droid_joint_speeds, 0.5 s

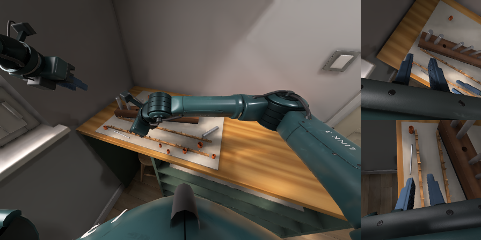R joints 85 6 -89 98 -123 55 18, 443 186 86, 36 60 -71, 93 -22 29, 23. L joints 125 79 -100 120 -99 77 43, 472 350 235, 64 0 -77, 1 -100 1, 29. Torso joints 265. Base. Head 1 42. Camera 113 2 418, 74 2 -67, 3 -100 0

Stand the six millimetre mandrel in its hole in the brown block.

[-0.19, -0.07, 0.09, -0.12, 0.02, -0.04, 0.35, 0.79, 0.00, 0.00, 0.00, 0.00, 0.00, 0.00, 0.00, 0.74, 0.000, 0.000, 0.000, 0.000, 0.00, 0.00]
